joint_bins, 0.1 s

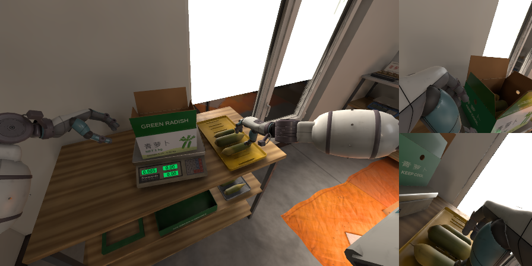R joints 93 90 -102 118 15 -28 75, 624 -488 129, 36 1 -93, 93 3 36, 55, tips 22 20 153, 30 95 155, 5 96 155. L joints 52 29 -17 102 73 -73 26, 729 89 270, -16 -70 -70, -94 33 -11, 57, tips 21 -19 153, 30 -96 155, 6 -96 154. Torso joints 527. Base. Head -24 39. Camera 158 -35 653, 71 -32 -63, -41 -91 0

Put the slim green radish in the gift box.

127 127 127 127 124 129 131 114 128 129 128 128 126 128 129 127 128 128 128 128 128 128 128 128 122 128 128 128 128 128 128 128 128 128 128 128 128 128 128 128
